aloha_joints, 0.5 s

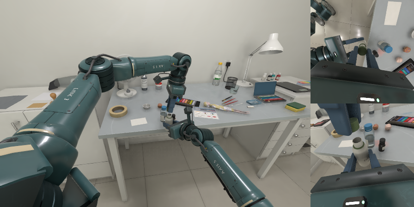R joints 54 -18 -56 51 -125 29 -22, 551 301 63, 39 85 -35, 91 -41 0, 35. L joints 107 37 -106 67 -78 99 159, 551 301 152, -10 11 -99, 75 66 0, 26. Torso joints 253. Camera 102 54 457, 70 52 -48, 59 -80 0
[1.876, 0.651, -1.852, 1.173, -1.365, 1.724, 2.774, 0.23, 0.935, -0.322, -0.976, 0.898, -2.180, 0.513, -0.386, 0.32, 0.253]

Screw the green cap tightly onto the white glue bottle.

[1.847, 0.652, -1.857, 1.172, -1.378, 1.693, 2.773, 0.14, 0.935, -0.322, -0.976, 0.900, -2.180, 0.513, -0.386, 0.24, 0.253]
